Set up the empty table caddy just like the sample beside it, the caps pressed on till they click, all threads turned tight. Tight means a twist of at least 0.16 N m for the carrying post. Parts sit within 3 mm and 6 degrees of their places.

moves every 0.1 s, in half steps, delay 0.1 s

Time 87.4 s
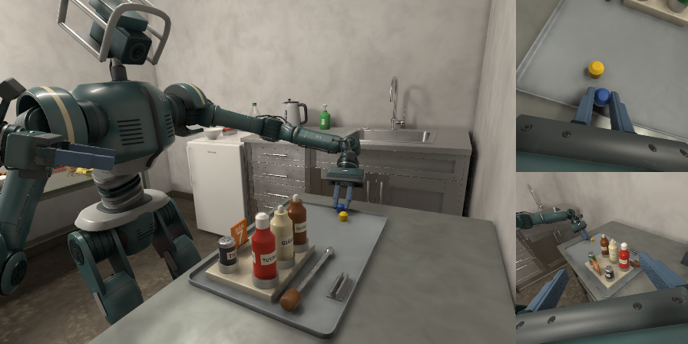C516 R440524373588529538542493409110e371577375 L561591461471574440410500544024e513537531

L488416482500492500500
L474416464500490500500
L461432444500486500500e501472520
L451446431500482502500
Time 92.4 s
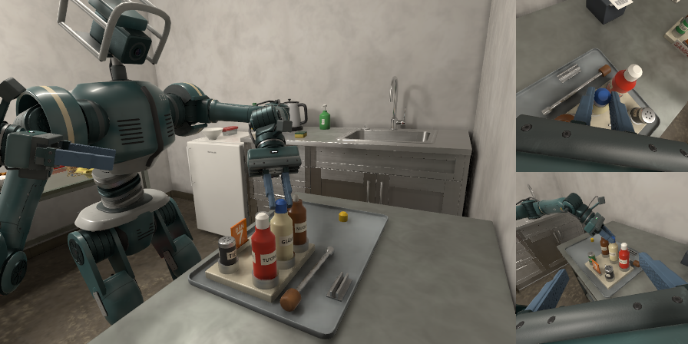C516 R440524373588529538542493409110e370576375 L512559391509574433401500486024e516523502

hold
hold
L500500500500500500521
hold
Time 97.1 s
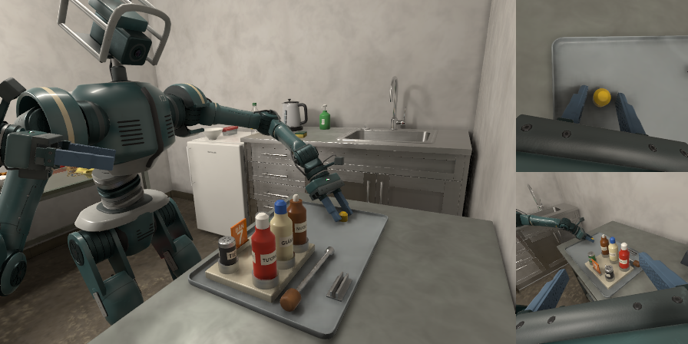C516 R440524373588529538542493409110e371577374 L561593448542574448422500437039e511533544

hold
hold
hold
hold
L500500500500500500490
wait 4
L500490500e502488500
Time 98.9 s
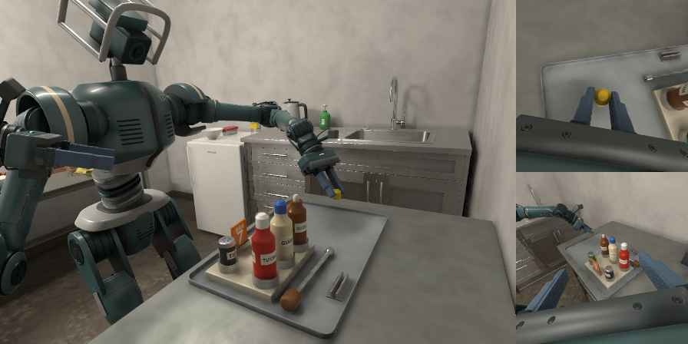C516 R440524373588529538542493409110e370577375 L552571439536574444416501446024e512525543

L436450431500518500500e516480454
L434452431500520500500
L434452431500520502500
L436452431500518502500
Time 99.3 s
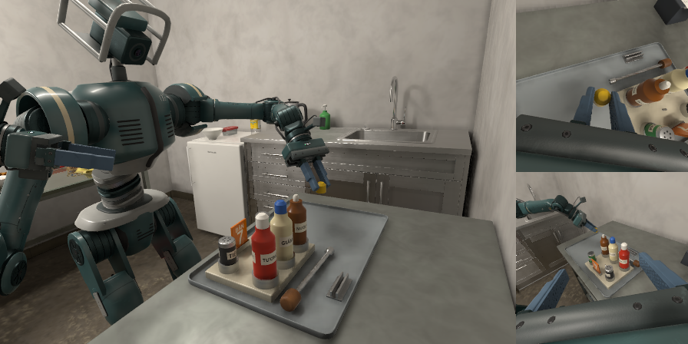C516 R440524373588529538542493409110e370577375 L538561424528574440409501458024e516521533

L436454431500518500500
L438464435500518500500
L447474443498518500500
L465494463498512500500
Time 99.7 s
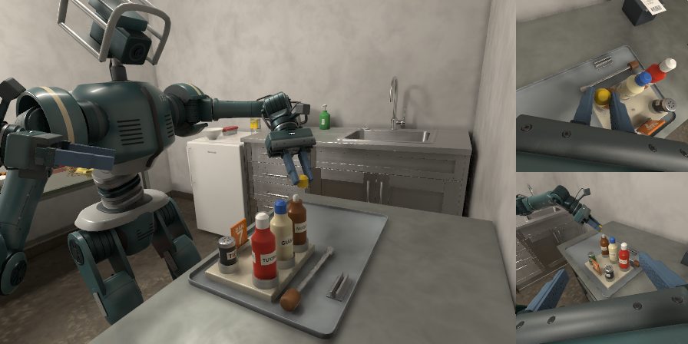C516 R440524373588529538542493409110e371577375 L524551409519575436404500472024e518518518

L482508482498506500500
L493510493500502500500
hold
hold
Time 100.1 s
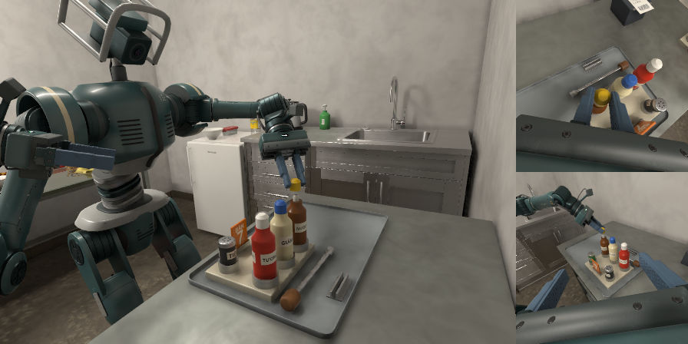C516 R440524373588529538542493409110e371577375 L521552406517574435403500475024e518519516

hold
L502508500
L504516501
L502520500
L502520500e500502502
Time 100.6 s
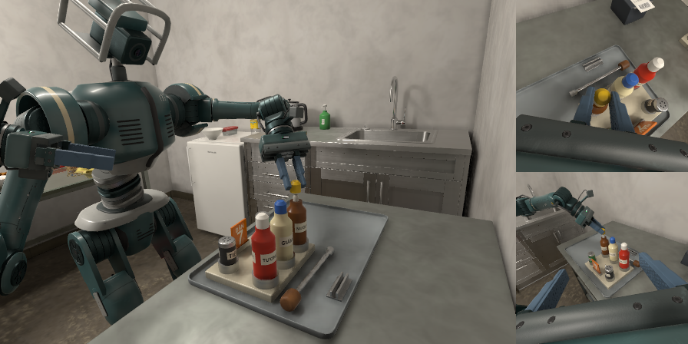C516 R440524373588529538542493409110e371577375 L522555406517574435403500475024e518520516

L500522500
L500522500
L500524500
L500524500
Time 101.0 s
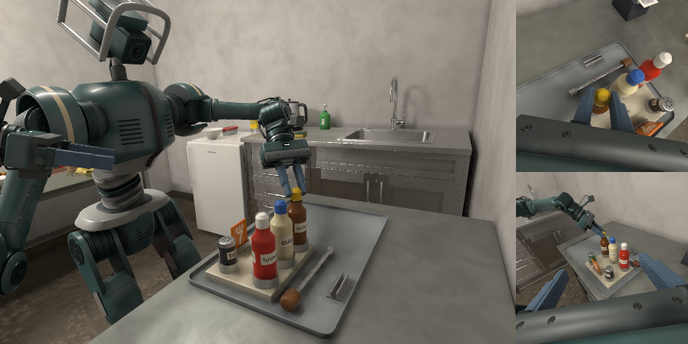C516 R440524373588529538542493409110e371577375 L522559406517574435403500475024e518521516

L500530502
L500534500
hold
hold
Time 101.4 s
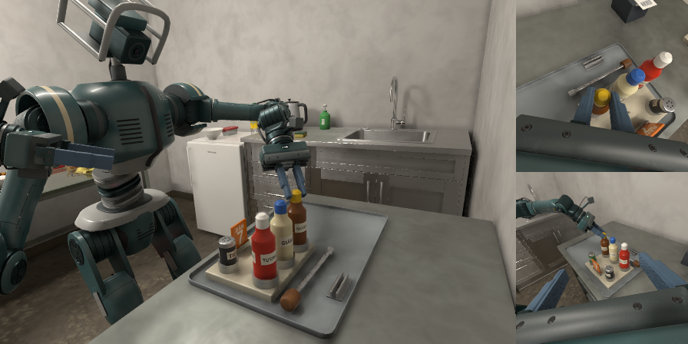C516 R440524373588529538542493409110e370577375 L522559406518572433403501475024e518522517

L502522502
L500510502
L500498502
L500488502
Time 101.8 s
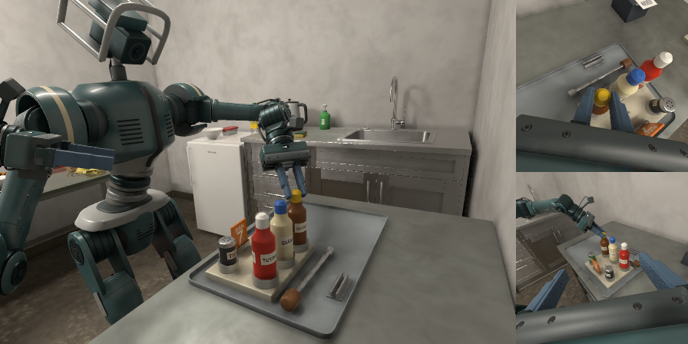C516 R440524373588529538542493409110e370577375 L522559406517573434403500475024e518522517

L500486500
hold
L500496500
hold
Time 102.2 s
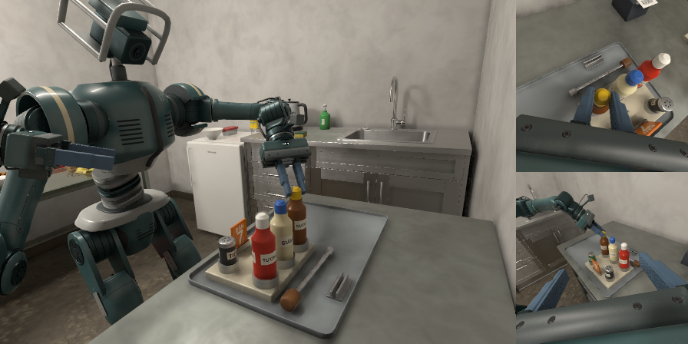C516 R440524373588529538542493409110e371577375 L522557406517574435403500475024e518521516

hold
L500502500
L500508500
L500510500
hold
L500502500
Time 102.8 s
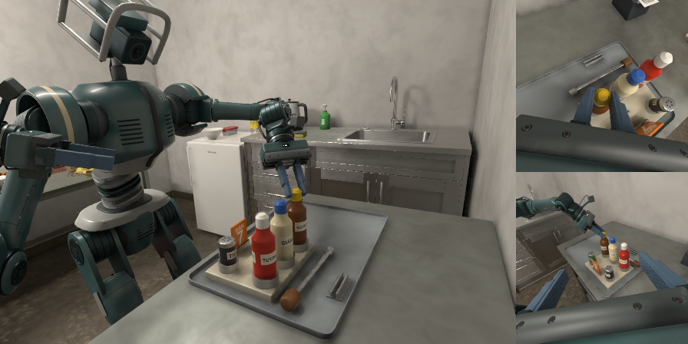C516 R440524373588529538542493409110e370577375 L522559406517574435403500475024e518521516

hold
hold
hold
R500500500500500500460 L500498500500500500514
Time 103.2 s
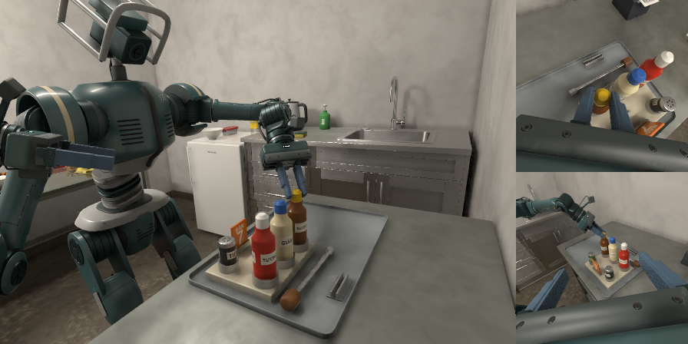C516 R440524373588529538542493409110e370577375 L522559406517574435403500475024e518521516

R500500500500500500460
R500500500500500500460
R500500500500500500460
R500500500500500500460
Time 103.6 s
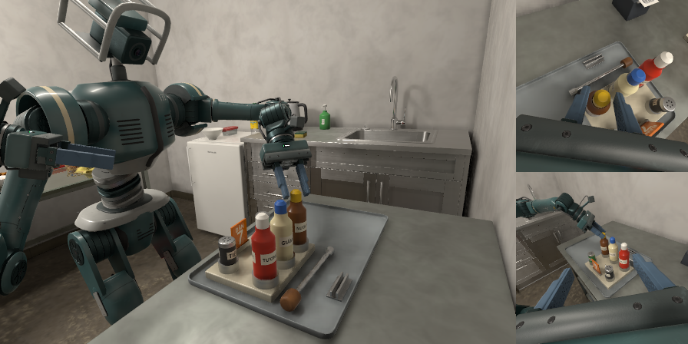C516 R440524373588529538542493409083e370577375 L522559406517574435403500475038e518521516

R500500500500500500460
R500500500500500500464
hold
hold
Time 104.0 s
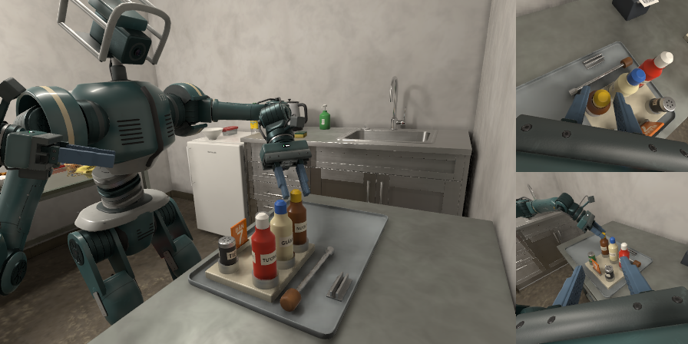C516 R440524373588529538542493409047e370577375 L522559406517574435403500475038e518521516

hold
hold
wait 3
L497496504
L497488510
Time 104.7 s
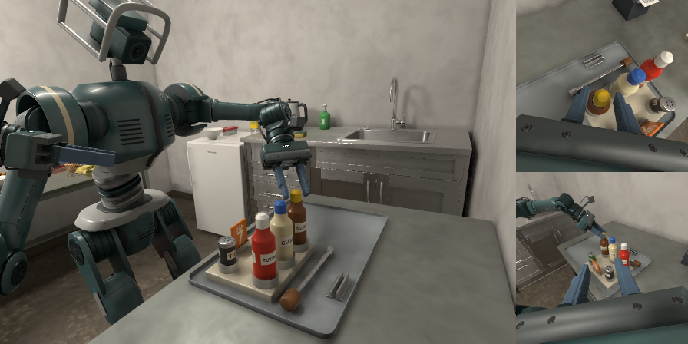C516 R440524373588529538542493409038e370577375 L522559406517574435403500475038e518521516

L495474520
L494460529
R504504499 L500458544
R512510498497498504500 L510464560
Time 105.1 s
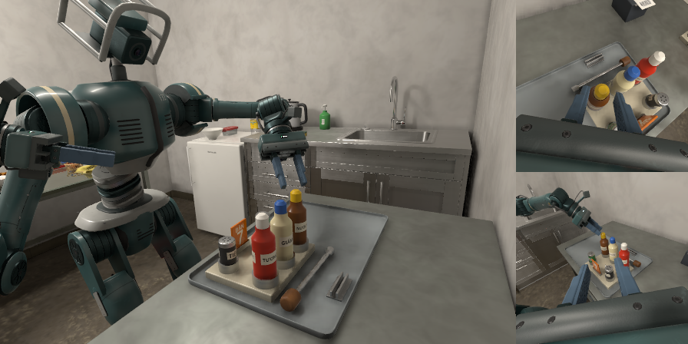C516 R440524373588529538542493409038e370577375 L521552411517574435403500475038e518519520

R531522496495494507500 L526480576e490488575
R549536492490490513500 L537494586e484492591
R564550488488488517500e519486478 L543504588e476498590
R575558486487486519500 L545506589500500500500e473500583
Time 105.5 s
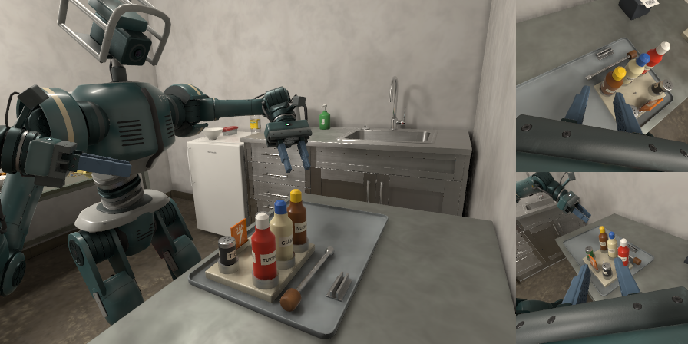C516 R448530372583537541547492412038e372576372 L527549427517574435403500475038e516516535

R578560486485484518500 L545506589
R580564486485484520500 L547508589
R581562484485484520500 L545504587
R581562484485484520500 L543506584
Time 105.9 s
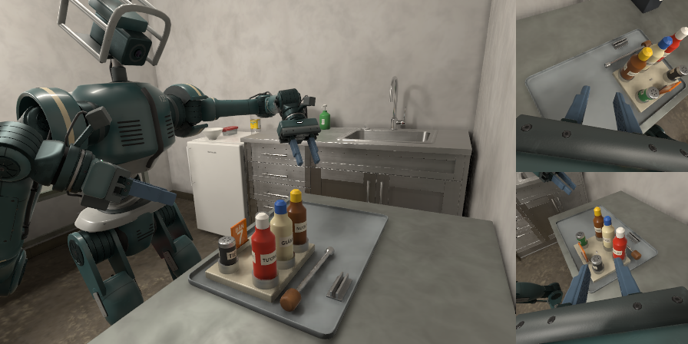C516 R467544368570554547560491421038e382570365 L537550448517574435403500475038e507517556

R581562484485484520500e564472486 L538506576
R581562484485484518500e572472491 L529504558
R581562482485484518500e575470494 L519502539
R581562482485484520500e577466494 L512502520
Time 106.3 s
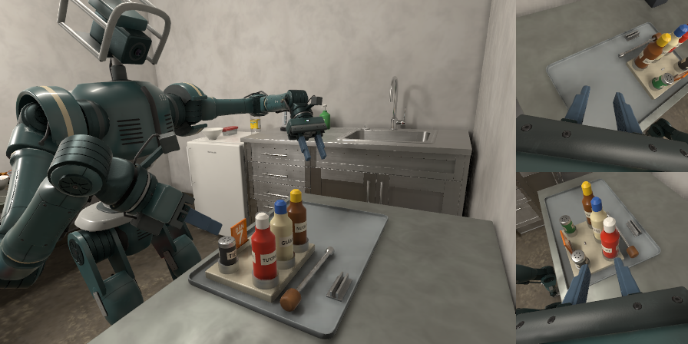C516 R484557365556568548571493430038e396564363 L543551461517574435403500474038e501516564

R581560482483486520500e581460499
R579562482483486520500e584456505
R577562484485484518500e587452511 L500500500
R577564484485484518500
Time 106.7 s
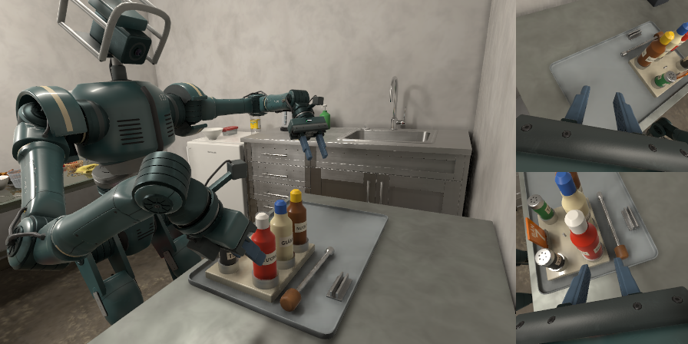C516 R500570362539580546579497439038e414554363 L544551462517574435403500474038e501516565

R564560486486486516500
R544554490490490513500
R525540493493494507500
R510522497
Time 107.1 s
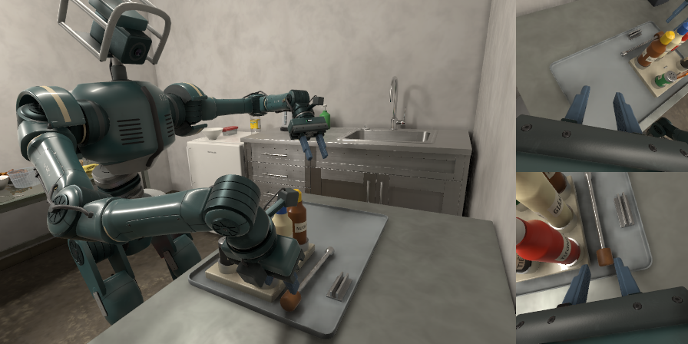C516 R510580360528586543584500445038e426546367 L544551462517574435403500474038e501516565

R502508500
hold
hold
hold
R503508504
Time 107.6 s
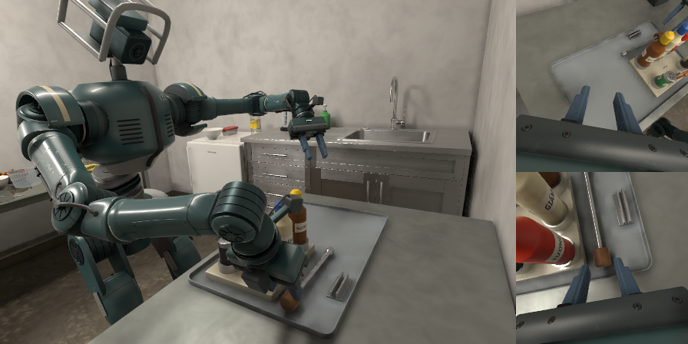C516 R510582359527586542584500446038e427545367 L544551462517574435403500475038e501516565

R507518509
R510534517
R511542522
R512536520
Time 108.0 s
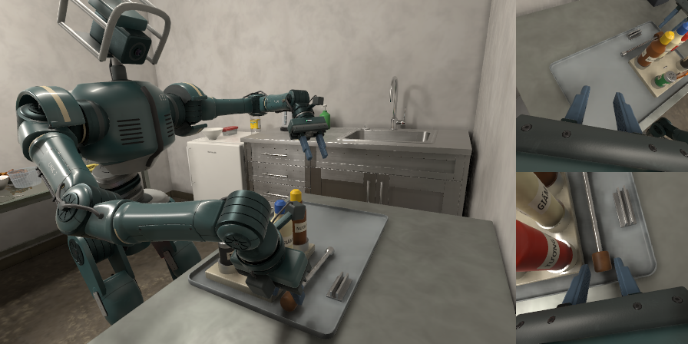C516 R512587362527586542584500446038e428546369 L544551462517574435403500475038e501516565

R508524513
hold
R500504502
hold
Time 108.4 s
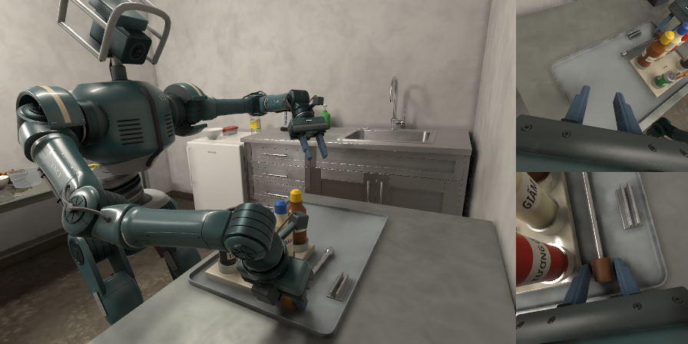C516 R513591364528586542584500446038e429548371 L544551462517574435403500475038e501516565

hold
R500500500500500500462
hold
hold
hold
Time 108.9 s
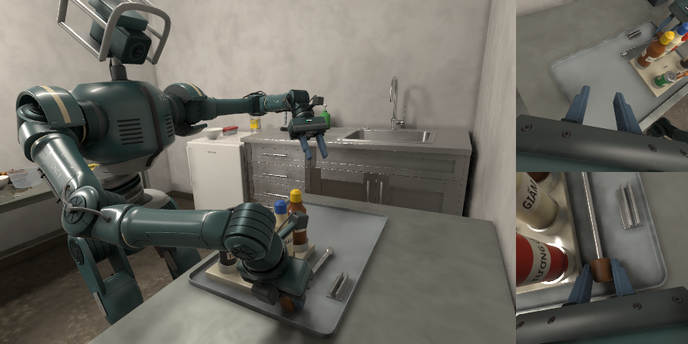C516 R513591364528586542584500446029e429548371 L544551462517574435403500475038e501516565

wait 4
R500494500496500501500
R500484500491500505500
R500468498485500510500
R500454498480500514500
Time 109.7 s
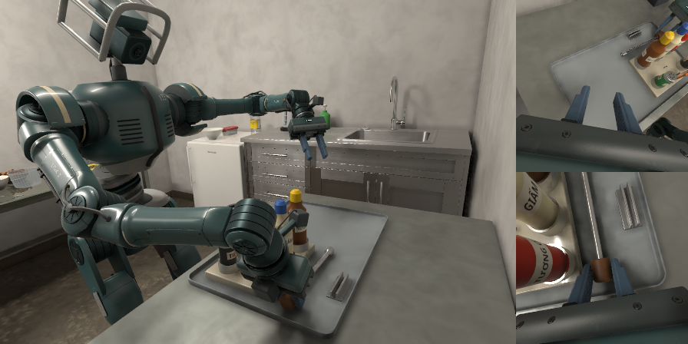C516 R513590364526588539584499446029e429548371 L544551462517574435403500475038e501516565

R500442498476500515500
R499438496473500519500
R497438494471500518500e529460508
R493440489471500518500
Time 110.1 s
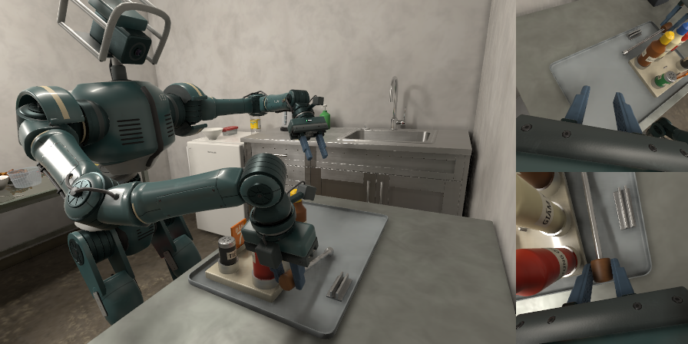C516 R513579364516596523584500446029e433541370 L544551462517574435403500474038e501516565

R492440487471500518500
R490434485471500518500
R488428482471500520500
R486420480471500518500e522428505
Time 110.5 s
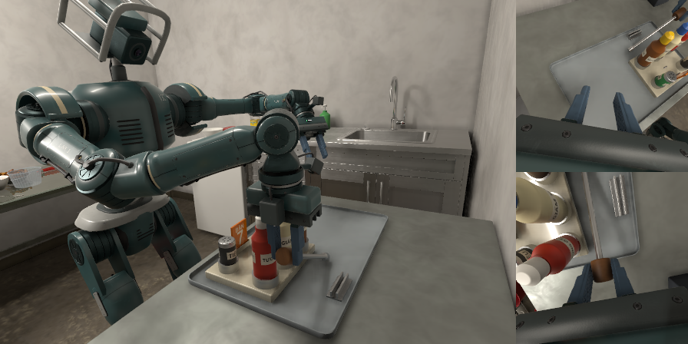C516 R511567361502600502584499446029e438531372 L544551462517574435403500474038e501516565

R487420478474500517500e518424504
R487428478478500515500
R492448487485500510500
R495466491491500507500
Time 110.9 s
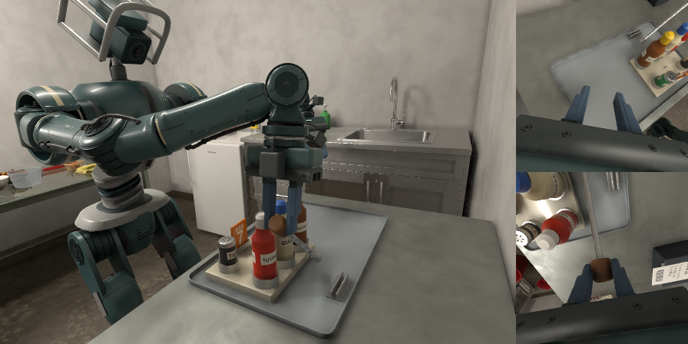C516 R508551356489598483584500445029e442517374 L544551462517574435403500475038e501516565

R497484496496500503500
hold
hold
hold
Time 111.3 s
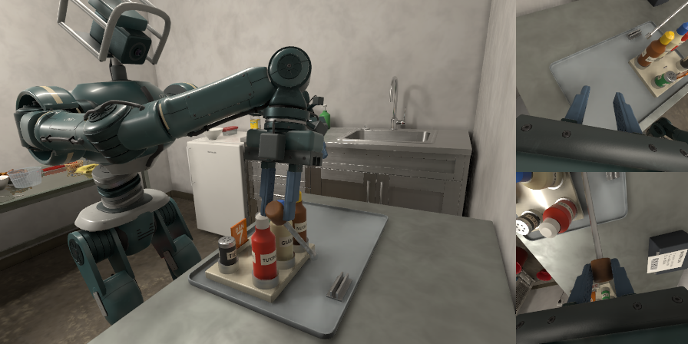C516 R507546355486597478584500445029e443514375 L544551462517574435403500475038e501516565

hold
R500488500
R500470502498498500500
R499442506498494500500e500456502
R499420508496490497500e496440499
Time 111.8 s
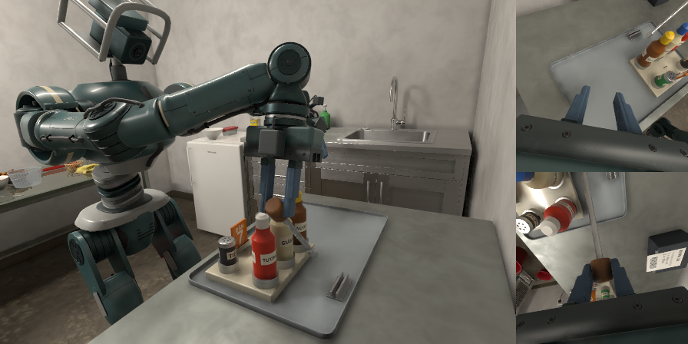C516 R507542356486596477584499446029e443510376 L544551462517574435403500475038e501516565

R497400506496488497500e491422505
R497392510494486497500e494416513
R498388512492484497500e493418523
R498392516490480497500e487428522
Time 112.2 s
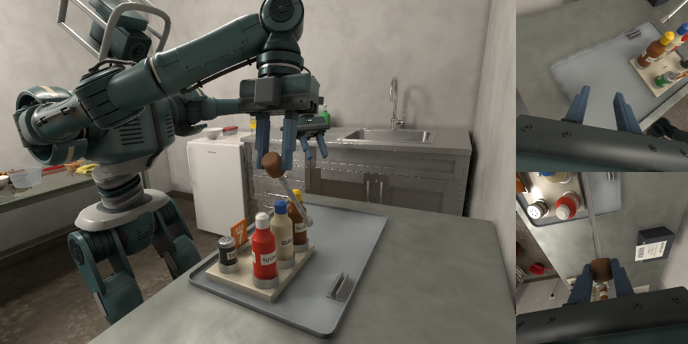C516 R507524357490596473588496453029e442497377 L544551462517574435403500474038e501516565

R495404520489474494500e481440506
R495422524487468494500e473450492
R495446524485466494500e466464479
R497464526485466494500e465470475
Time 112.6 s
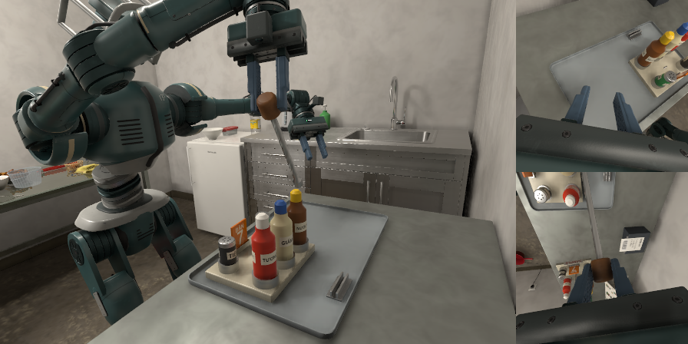C516 R506504361499593464595490471029e438484379 L544551462517574435403500475038e501516565

R495482526487466494500e463478471
R494492527487466494500e461478471
R494498527487466494500e461478475
R494496529487466494500e462476479
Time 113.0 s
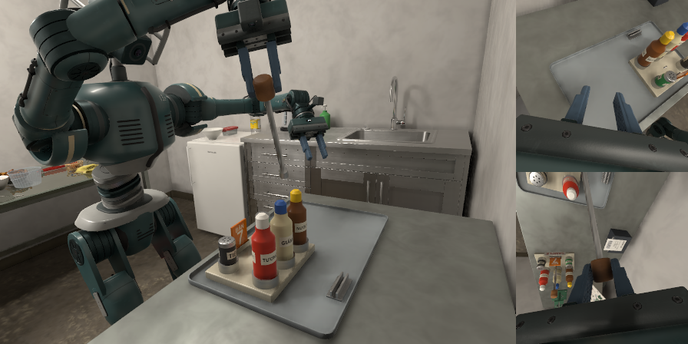C516 R505500367513588455599484497029e430479373 L544551462517574435403500475038e501516565

R496496530487466494500e464478483
R496496530485466494500e468484484
R496498528485466494500
R496496530487466494500
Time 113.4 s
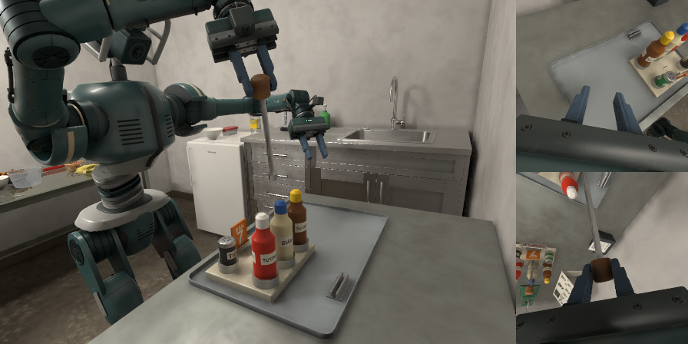C516 R504499373528582451595481523029e423474369 L544551462517574435403500475038e501516565

R494496529487466494500
R494496529485466494500
R496496530485466494500
R496496532487466494500
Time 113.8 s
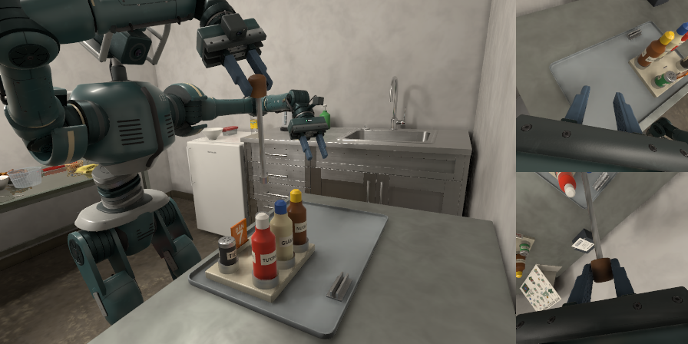C516 R503498380546574451584482551029e417474364 L544551462517574435403500475038e501516565

R496496532486466496500
R494496531486466496500e484510482
R494496531485466494500e486514482
R494498531485466494500
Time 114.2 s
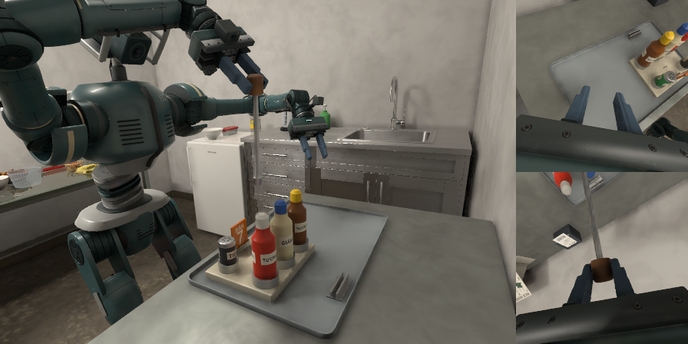C516 R502498386560568457568485572029e413476360 L544551462517574435403500475038e501516565

R496496534485466494500
R496496534487466494500
R494498533487466494500
R494502533487466494500
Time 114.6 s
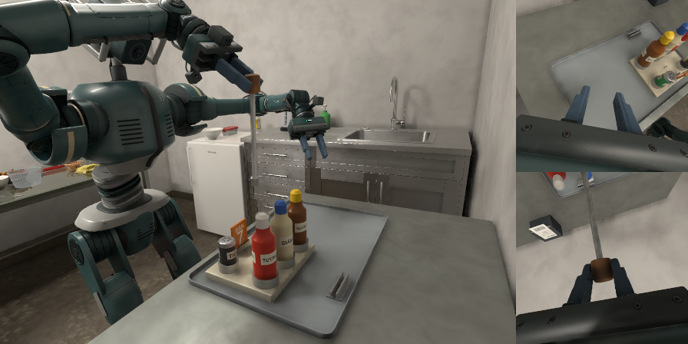C516 R501497393572560467547492588029e409478357 L544551462517574435403500475038e501516565

R494522533485468494500
R494548531487470494500
R495578522492480497500
R497598510496490499500
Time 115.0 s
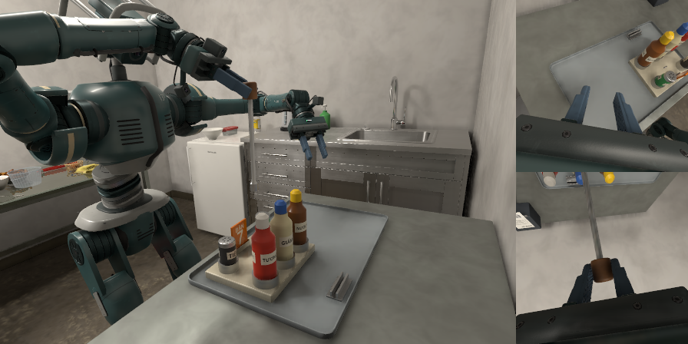C516 R500502399580555477528499596029e407482354 L544551462517574435403500475038e501516565

R497608504
R500604502
R500586502e513536494
R498562500
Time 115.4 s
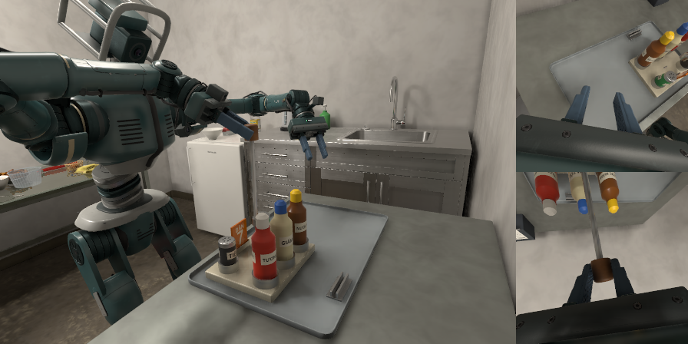C516 R500526400582554480524501597029e410494351 L544551462517574435403500474038e501516565

R498536500
R500516500
hold
hold
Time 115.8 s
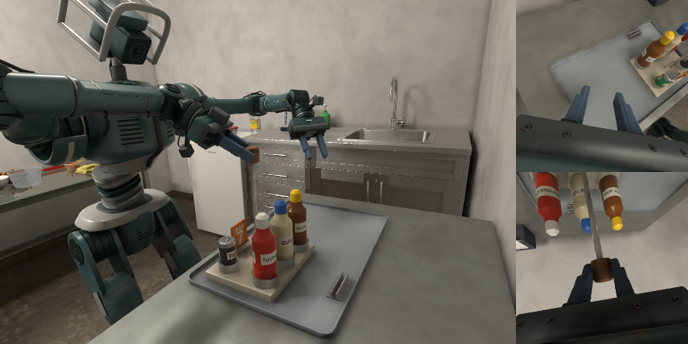C516 R499533400582554480524501597029e411496351 L544551462517574435403500474038e501516565

hold
R500502498
R501508496
R501510494
R503510494
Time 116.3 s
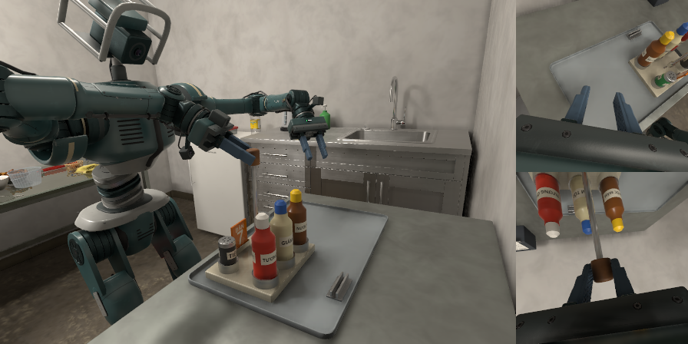C516 R500534400582554480524501597029e411497351 L544551462517574435403500475038e501516565

hold
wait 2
R498500500
R500504500
R500506500
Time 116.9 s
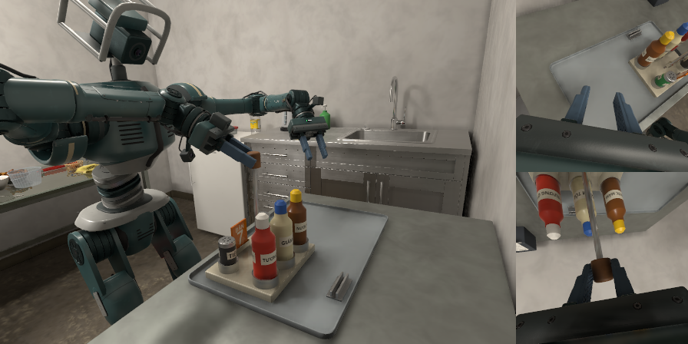C516 R500535399582554480524501597029e410498350 L544551462517574435403500475038e501516565

R500508500
R500510502
R500514502
R500512500
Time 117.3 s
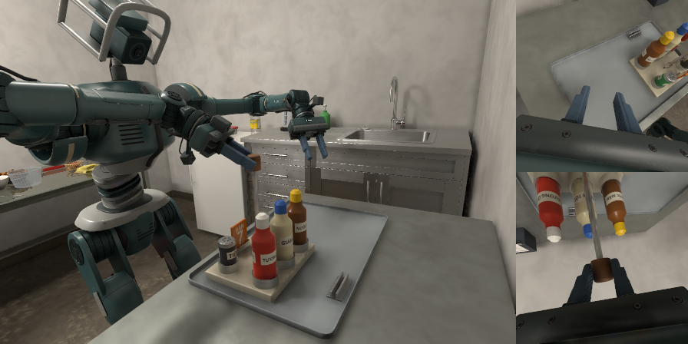C516 R500537399582554480524501597029e411499350 L544551462517574435403500475038e501516565

R498510500
hold
hold
hold
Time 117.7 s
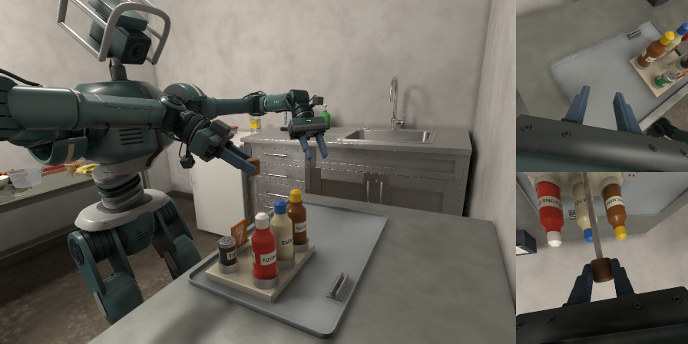C516 R500539400582554480524501597029e411500350 L544551462517574435403500475038e501516565

hold
hold
hold
hold
